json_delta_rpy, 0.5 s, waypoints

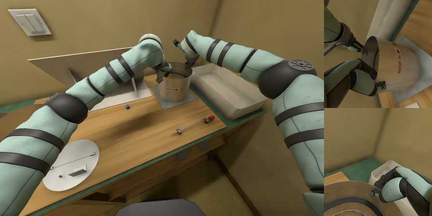R 754 -185 153, 35 24 -91, 57 -82 0, 0, tips 13 37 103, 18 45 105, 4 45 105. L 652 -41 151, 35 24 -91, -56 83 0, 0, tips 13 -34 104, 18 -42 105, 2 -43 105. Base. Head -4 36. Camera 189 -7 447, 67 -5 -74, -7 -100 1

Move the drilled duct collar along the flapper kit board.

{"right": {"position": {"x": -0.8, "y": 0.8, "z": 15.1}, "rotation": {"roll": 0.1, "pitch": 0.0, "yaw": 0.0}, "thumb": {"thumb_x": 5.7, "thumb_y": 33.9, "thumb_z": -23.8}, "index": {"index_x": -1.8, "index_y": -23.4, "index_z": -14.4}, "middle": {"middle_x": 0.0, "middle_y": -15.6, "middle_z": -8.9}}, "left": {"position": {"x": 0.0, "y": 0.5, "z": 14.7}, "rotation": {"roll": 0.0, "pitch": 0.0, "yaw": 0.1}, "thumb": {"thumb_x": 5.9, "thumb_y": -35.4, "thumb_z": -23.6}, "index": {"index_x": -2.8, "index_y": 25.5, "index_z": -16.0}, "middle": {"middle_x": 2.3, "middle_y": 12.4, "middle_z": -7.2}}, "base": {"forward": 0.0, "left": -0.1, "turn_left": 0.0}}
